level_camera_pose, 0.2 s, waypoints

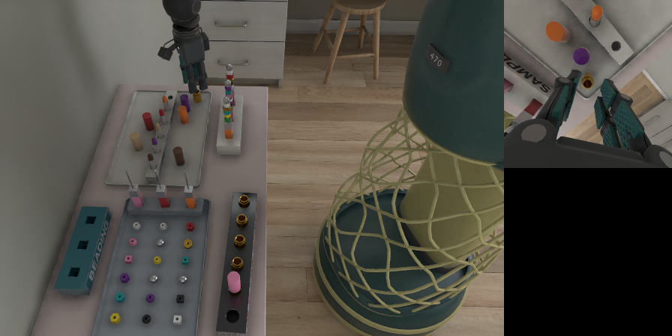R -160 719 856, 1 100 1, -43 0 90, 34. Camera 796, 0 79 61, 100 0 0
R460680464501600501457500590034

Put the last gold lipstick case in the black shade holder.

R460681464501600501458500591034
